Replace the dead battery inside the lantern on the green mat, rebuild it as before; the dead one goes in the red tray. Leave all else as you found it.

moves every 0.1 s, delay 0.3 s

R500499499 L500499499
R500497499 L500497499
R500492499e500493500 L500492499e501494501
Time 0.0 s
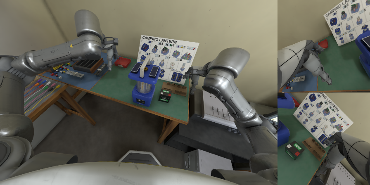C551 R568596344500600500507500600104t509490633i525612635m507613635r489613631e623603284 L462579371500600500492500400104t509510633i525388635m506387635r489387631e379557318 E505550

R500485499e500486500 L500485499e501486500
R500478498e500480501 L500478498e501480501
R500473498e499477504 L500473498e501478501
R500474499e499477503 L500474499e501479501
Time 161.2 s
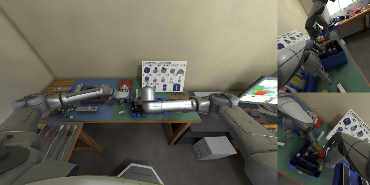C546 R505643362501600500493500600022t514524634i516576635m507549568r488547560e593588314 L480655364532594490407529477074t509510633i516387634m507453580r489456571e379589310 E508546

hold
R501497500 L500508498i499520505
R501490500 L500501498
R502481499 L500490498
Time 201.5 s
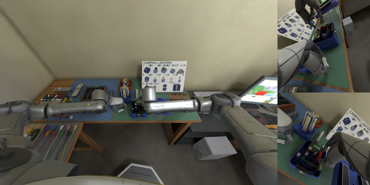C546 R505643361498600499493501600019t514526634i517575636m507547580r489544571e595588313 L462661355500600500412500452022t514476634i517423635m507452568r488453560e368587299 E508546

Ri499500500 Lt500490498
Rt501515496i502487496m500500498r500500498 Lt500490498
Rt500501500i500499500m500499500r500500501 Lt500490498
R501501499t500502500i500498500m500499500r500500501 Lt500490498
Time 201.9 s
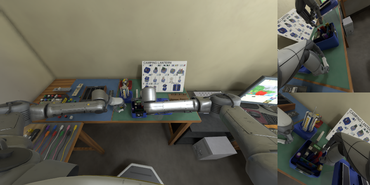C546 R505643361499600499493501600007t516533634i517566635m507547580r489544571e595588313 L462661355500600500412500452022t514476634i517423635m507452568r488453560e368587299 E508546

R501503499t501512496i502489496m500500498r500500498 Lt500490498
R501504499t500498501i500503501m500501500r500500499 Lt500490498
R501504499i499507502r500500501 Lt500490498
R501504499r500500502 Lt500490498
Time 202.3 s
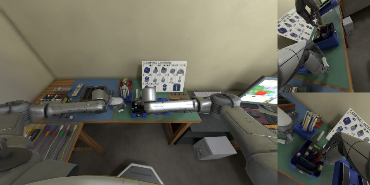C546 R505643361499600499493501600000t517538633i517561634m507546580r489544572e595588313 L462661355500600500412500452022t514476634i517423635m507452568r488453560e368587299 E508546

R501504499 Lt500490498
R501505498 Lt500490498
R501507498t500498501i499503501 Lt500490498
R502509499i499503501 Lt500490498
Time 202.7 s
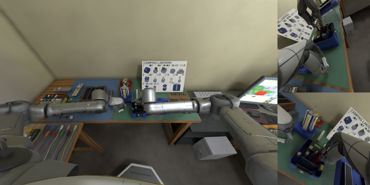C546 R505645361498600499493501600001t516538634i517563635m507547580r489543571e595589312 L462661355500600500412500452022t514476634i517423635m507452568r488453560e368587299 E508546

R502511499t499497500i499504501 Lt500490498
R502511499t499497500 Lt500490498
Ri499505502 Lt500490498
R502511498t500497501i499506502 Lt500490498
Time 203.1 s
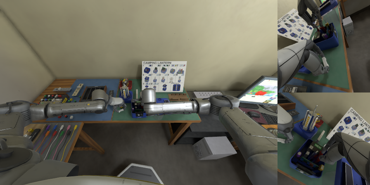C546 R505646361498600500493500600001t516538634i517563635m507547580r489544572e595590313 L462661355500600500412500452022t514476634i517423635m507452568r488453560e368587299 E508546

R502511498499500499500t500499500i500503501 Lt500490498
Rt500504499i500499499m500500499r500500499 Lt500490498
R502505498i500499500 L501493500500499500500t500490498
R502496498t500498501i500503501m500499500 L502486500500498500500t500490498
R501481498t500501500i500501500 L507481500500494500500t500490498
R499464498500500501500t499498501i499503501m500500501r500500501e502479508 L511479500500489501500t500490498
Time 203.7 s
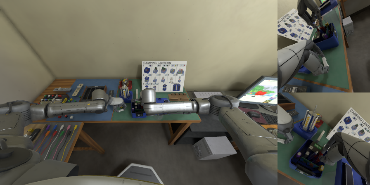C546 R505646362498600500493500600002t516536633i517562634m507548580r489544571e594590313 L462661356500600500412500452022t514476634i517423635m507452568r488453560e368587300 E508546

R494452500499500505500e502475509 L516480500500484501500t500490498
R489448504497500509500e502476508 L519484501500480500500t500490498
R490450505497501513500e506482504 L522486502501477500500t500490498
R496454503497502517500e515488497 L525486503501474500500t500490498
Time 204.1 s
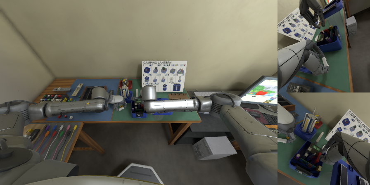C546 R505639361498600499493501600002t516537634i517563635m507547580r489544571e595586313 L465654355500600500417500445022t514476634i517423635m507452568r488453560e368587298 E508546

R509463498498503519500 L527485503501472501500t500490498
R521474492499504519500 L527484503501472501500t500490498
R533488487500505519500 L528484502501472501500t500490498
R542499484500506518500 L527484502500473501500t500490498
